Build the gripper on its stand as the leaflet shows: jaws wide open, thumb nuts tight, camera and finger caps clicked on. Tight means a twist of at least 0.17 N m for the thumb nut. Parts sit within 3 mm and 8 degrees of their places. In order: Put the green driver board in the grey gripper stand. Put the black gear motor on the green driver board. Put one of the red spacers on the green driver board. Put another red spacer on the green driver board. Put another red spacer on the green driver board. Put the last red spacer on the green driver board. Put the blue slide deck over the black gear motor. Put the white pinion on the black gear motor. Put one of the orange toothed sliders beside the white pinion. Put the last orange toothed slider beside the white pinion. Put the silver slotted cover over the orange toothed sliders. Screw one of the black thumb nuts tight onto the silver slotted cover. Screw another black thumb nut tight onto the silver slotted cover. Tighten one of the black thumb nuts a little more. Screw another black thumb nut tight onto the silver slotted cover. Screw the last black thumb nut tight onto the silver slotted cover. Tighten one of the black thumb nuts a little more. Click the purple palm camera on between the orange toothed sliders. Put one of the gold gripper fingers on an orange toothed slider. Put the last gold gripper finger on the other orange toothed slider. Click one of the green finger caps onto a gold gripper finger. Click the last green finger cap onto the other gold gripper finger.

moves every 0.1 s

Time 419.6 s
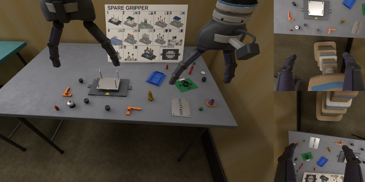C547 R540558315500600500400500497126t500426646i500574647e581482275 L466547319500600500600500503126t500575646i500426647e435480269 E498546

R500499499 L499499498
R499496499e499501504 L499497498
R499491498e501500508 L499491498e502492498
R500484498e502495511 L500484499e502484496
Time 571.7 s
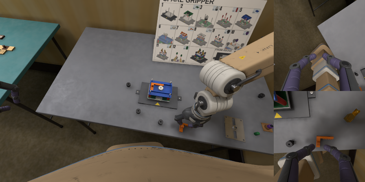C560 R551641289500600500596500473023t500480646i500519646e591541309 L392601295500600500563500578016t500517646i500484646e362516254 E495560

R498511499500501500500
R498514498
R499513498
R500509499
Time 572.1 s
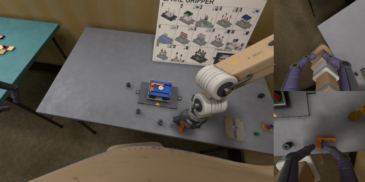C560 R550646288500600499596500472023t500480646i500519646e590546308 L392601295500600500563500578016t500517646i500484646e362516254 E495560

R500506499
hold
hold
hold
Rt500504500i500495500
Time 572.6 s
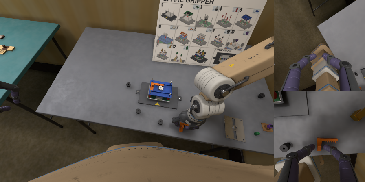C560 R550648288500600500596500472023t500480646i500519646e590547308 L392601295500600500563500578016t500517646i500484646e362516254 E495560

hold
Rt500504500i500495500
Rt500504500i500495500
Rt500504500i500495500
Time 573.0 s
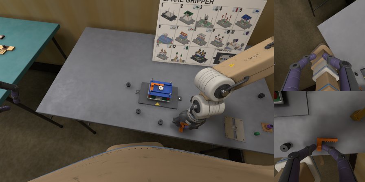C560 R550648288500600500596500472012t500485646i500514647e590547308 L392601295500600500563500578016t500517646i500484646e362516254 E495560

Rt500504500i500495500
Rt500504500i500495500
Rt500504499i500493497
Rt500513494i500479489
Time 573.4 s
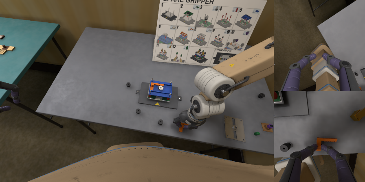C560 R550648288500600500596500472006t500488646i500510647e590547308 L392601295500600500563500578016t500517646i500484646e362516254 E495560

Rt500521488i500468480
R501500499500501500500t500523486i500466478
Rt500523487i500466478
hold
hold
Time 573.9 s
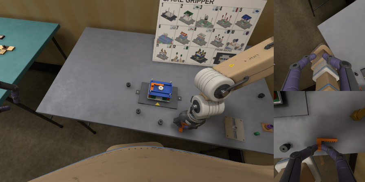C560 R550648288500600500596500471004t500490645i500510646e590547308 L392601295500600500563500578016t500517646i500484646e362516254 E495560

R501489501500509500500i500465478
R502480504500520500500
R503478510500529500500
R505483516500534500500
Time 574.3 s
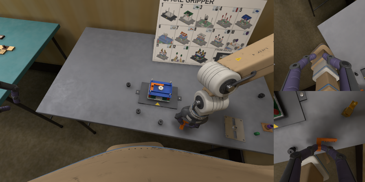C560 R551642291500600500586500449003t500490645i500510646e592543308 L392601295500600500563500578016t500517646i500484646e362516254 E495560

R506486520500537500500
R506487521500538500500
R505487521500538500500
R505488520500537499500
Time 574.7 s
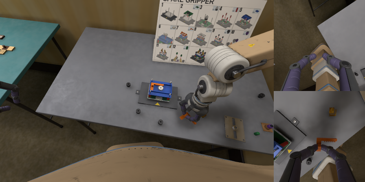C560 R552637299500600499548500412003t500490645i500510646e597538306 L392601295500600500563500578016t500517646i500484646e362516254 E495560

R504488521500538499500e504489499
R502488521501538500500e503490499
R500487521501537500500e500491500
R498487520500537500500
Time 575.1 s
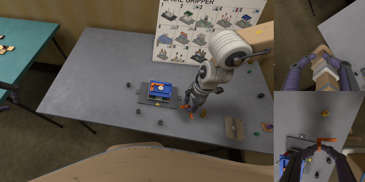C560 R553632308500600500495500400003t500490645i500510646e599534306 L392601295500600500563500578016t500517646i500484646e362516254 E495560

R495487520500537500500
R493487519500537500500
R490486518500537500500
R488487516500537500500
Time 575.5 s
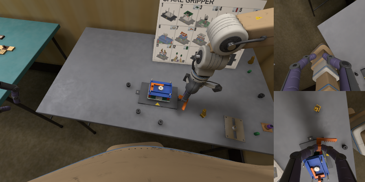C560 R550627317500600499444499417003t500490645i500510646e596533307 L392601294500600500563500578016t500517646i500484646e362516254 E495560

R487488515501537500500
R486488515501538500500e484490506
R485487515500538500500e481485506
R484488515500538500500e482490506
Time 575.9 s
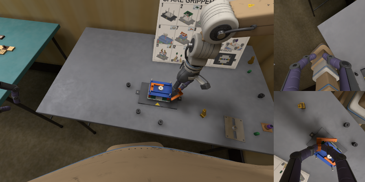C560 R544623323500600500410500457003t500490645i500510646e590529309 L392601294500600500563500578016t500517646i500484646e362516254 E495560

R483493514501538500500e479495505
R485499513501537500500e480498505
R490507509500531501500e486504504
R495511505500523501500
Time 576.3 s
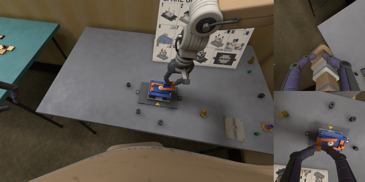C561 R538622329500600500400500507003t500490645i500510646e583529311 L392601294500600500563500578016t500517646i500484646e363516254 E495560

R499510501501513500500
R500504499501505500500
R501499499
hold
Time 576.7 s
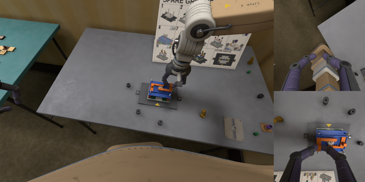C560 R537626330500600500402500519003t500490645i500510646e582532311 L392602294500600500563500578016t500517646i500484646e362517254 E495560

hold
hold
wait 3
R502503499500499504500
R502506499500498508500
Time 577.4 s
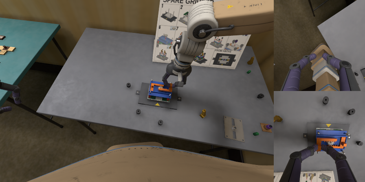C560 R538627330496600500402496517003t500490645i500510646e583532311 L392602294500600500563500578016t500517646i500484646e363517254 E495560

R502505499
R502501499500500503500
hold
hold
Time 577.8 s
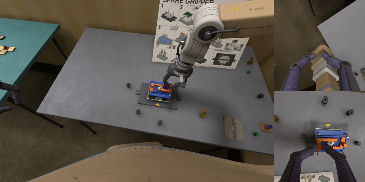C561 R538628330492600500402492517003t500490645i500510646e587534310 L392602294500600500563500578016t500517646i500484646e362517254 E495560

hold
R501501499
R501503499
R500504499
